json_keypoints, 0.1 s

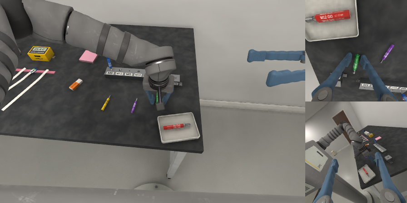R 387 -248 295, 9 98 -19, 92 -15 -35, 124. L 469 -8 18, 17 -2 -99, 10 100 0, 29. Camera 91 2 565, 56 2 -83, 3 -100 0
{"right": {"points": [376.7, -365.0, 318.1, 320.9, -236.7, 319.9, 454.0, -258.9, 269.7]}, "left": {"points": [448.7, -6.1, 136.6, 471.2, 16.7, 18.3, 466.4, -32.5, 18.2]}}

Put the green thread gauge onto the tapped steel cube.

{"left": {"points": [448.6, -6.0, 131.4, 471.3, 16.6, 13.1, 466.4, -32.5, 13.1]}}
